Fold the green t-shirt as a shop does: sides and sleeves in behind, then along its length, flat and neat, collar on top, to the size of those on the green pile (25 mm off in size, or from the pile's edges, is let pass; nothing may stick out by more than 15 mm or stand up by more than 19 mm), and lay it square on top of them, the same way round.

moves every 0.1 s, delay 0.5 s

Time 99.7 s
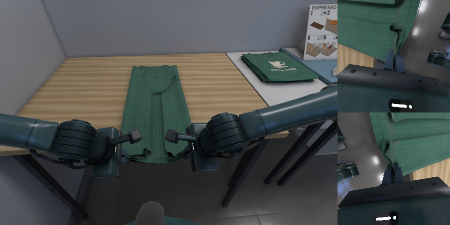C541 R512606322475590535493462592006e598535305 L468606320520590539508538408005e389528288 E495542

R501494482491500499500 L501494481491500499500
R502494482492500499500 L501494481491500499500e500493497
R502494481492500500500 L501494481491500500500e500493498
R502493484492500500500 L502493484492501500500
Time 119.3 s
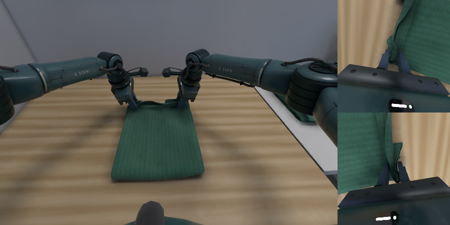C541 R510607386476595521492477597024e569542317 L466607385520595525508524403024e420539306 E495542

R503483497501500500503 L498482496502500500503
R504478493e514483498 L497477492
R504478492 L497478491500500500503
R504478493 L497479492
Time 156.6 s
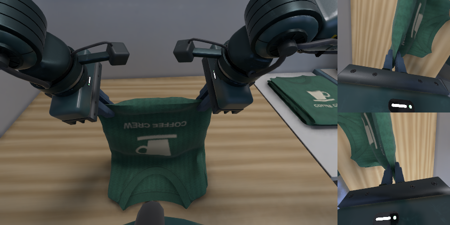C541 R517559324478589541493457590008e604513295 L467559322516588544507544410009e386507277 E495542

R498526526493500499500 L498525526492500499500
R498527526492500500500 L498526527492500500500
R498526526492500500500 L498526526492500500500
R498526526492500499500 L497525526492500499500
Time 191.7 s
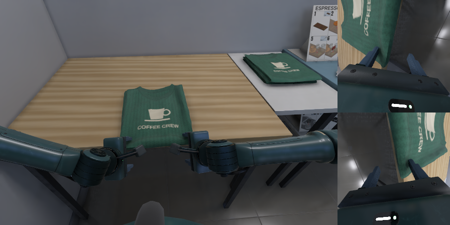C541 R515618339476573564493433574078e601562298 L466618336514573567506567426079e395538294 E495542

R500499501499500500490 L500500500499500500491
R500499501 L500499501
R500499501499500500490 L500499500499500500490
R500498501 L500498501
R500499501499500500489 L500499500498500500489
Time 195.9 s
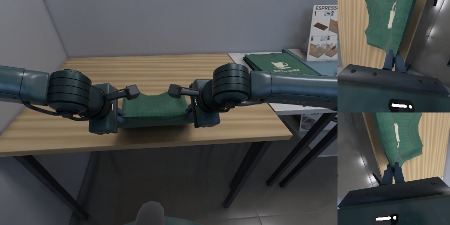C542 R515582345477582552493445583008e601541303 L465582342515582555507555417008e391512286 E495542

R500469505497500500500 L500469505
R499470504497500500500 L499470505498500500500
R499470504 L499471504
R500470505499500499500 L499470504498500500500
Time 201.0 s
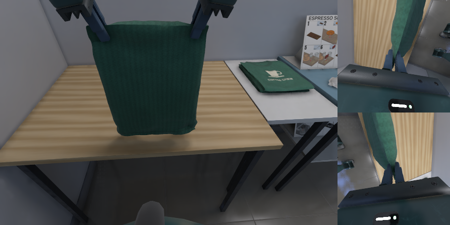C541 R514528352478590538493459591008e588513307 L465528349516590541508540409008e399493280 E495542

B508475500
B509473500
B510471500
B510469500
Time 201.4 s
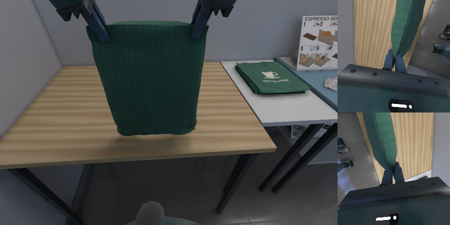C541 R514528352478590537493460591008e586513306 L465528349516590541508540409008e398493279 E495542

B510467501
B511466501
B512466500
B512465500
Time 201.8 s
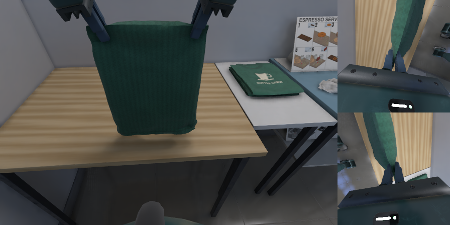C541 R514528352478590537493460591008e586513306 L465528349516590541508540409008e398493279 E495542

R500500500 B512463500
B512462500
B512462500
B513461500
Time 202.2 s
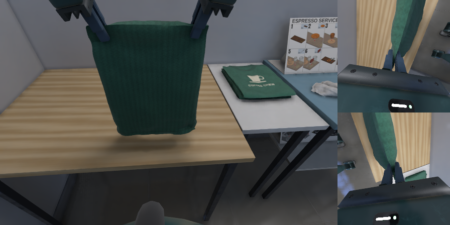C541 R514528352478590537493460591008e587513307 L465528349516590541508540409008e399493280 E495542

B513461500
B513460500
B513460500
B513460500
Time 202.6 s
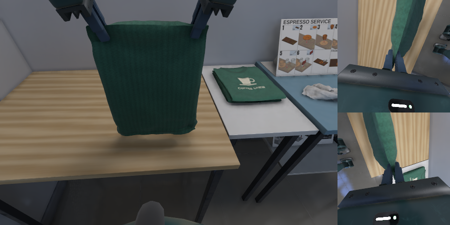C541 R514528352478590537493460591008e587513307 L464528349516590541508540409008e399493280 E495542

B513460500
B513461501
B513461501
B513461500
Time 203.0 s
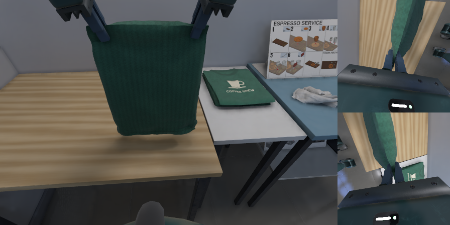C541 R514528352478590537493460591008e585513306 L465528349516590541508540409008e397493279 E495542

B513462500
B513463500
B512464500
B511464500
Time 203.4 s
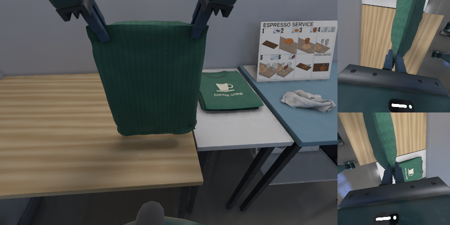C541 R514528352478590537493460591008e585513306 L464528349516590541508540409008e397493279 E495542

B511465500
B511467500
B511469500
B510470500
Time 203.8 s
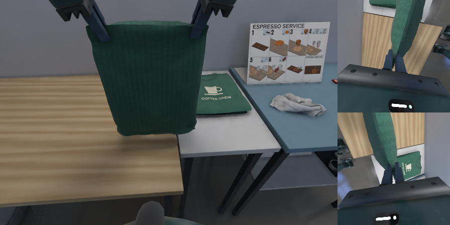C542 R514528352478590537493460591008e585513306 L465528349516590541508540409008e397493279 E495542

B509472500
B509473500
B508475500
B508477501
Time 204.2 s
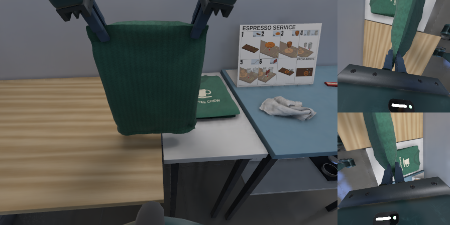C542 R514528352478590537493460591008e587513306 L464528349516590541508540409008e399493279 E495542

B507479501
B506481500
B505483500
B505485500
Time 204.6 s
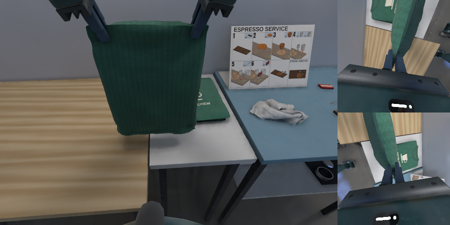C541 R514528352478590537493460591008e586513306 L465528349516590541508540409008e398493279 E495542

B505487500
B504490500
B502492500
B501494500
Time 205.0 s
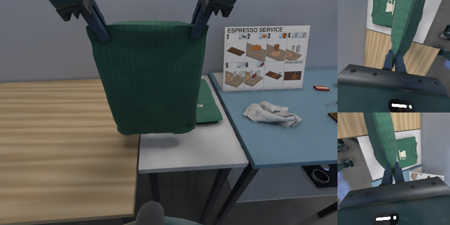C542 R514528352478590537493460591008e587513307 L464528349516590541508540409008e399493280 E495542

B501496500
hold
B501500500
B502499500
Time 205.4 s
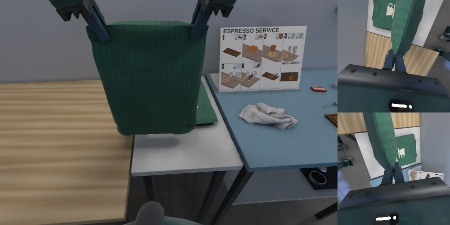C542 R514528352478590537493460591008e587513306 L464528349516590541508540409008e399493279 E495542

B503498500
B504497500
B504496500
B505496500
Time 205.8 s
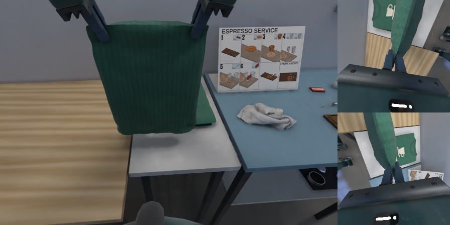C542 R514528352478590537493460591008e587513306 L464528349516590541508540409008e399493279 E495542

B506496500
B507495500
B508494500
B508494500
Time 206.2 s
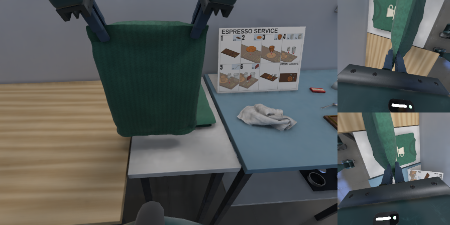C541 R514528352478590537493460591008e587513306 L464528349516590541508540409008e399493279 E495542

B508494500
B508494500
B508494500
B508494500
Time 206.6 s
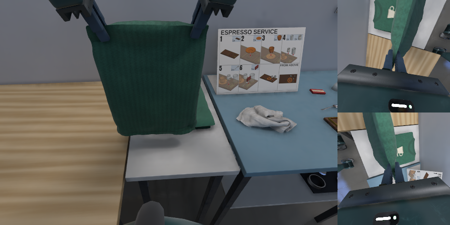C541 R514528352478590537493460591008e587513306 L465528349516590541508540409008e399493279 E495542

B508494500
B508494500
B507494500
B506495500
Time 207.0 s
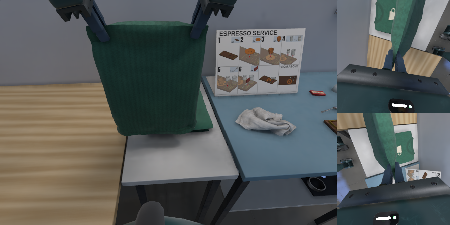C541 R514528352478590537493460591008e587513306 L465528349516590541508540409008e399493279 E495542

B505496500
B505497500
B504497500
B503497500
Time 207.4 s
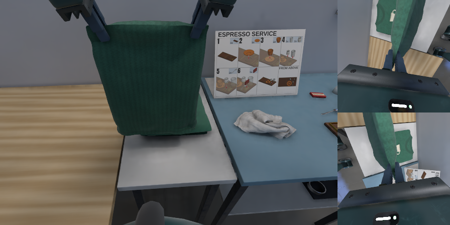C542 R514528352478590537493460591008e587513306 L465528349516590541508540409008e399493279 E495542

B502498500
hold
hold
hold
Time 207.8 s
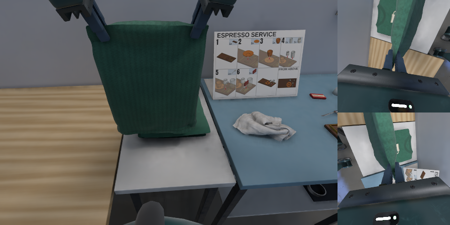C542 R514528352478590537493460591008e587513306 L465528349516590541508540409008e399493279 E495542

hold
hold
hold
hold
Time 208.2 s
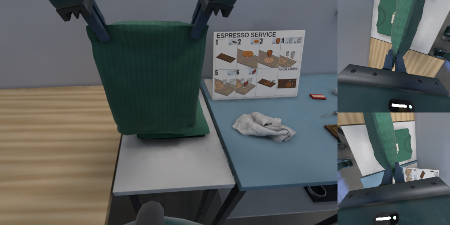C542 R514528352478590537493460591008e587513306 L464528349516590541508540409008e399493279 E495542

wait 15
B502495500
B505487499
B509479499
B511473499
B512470499
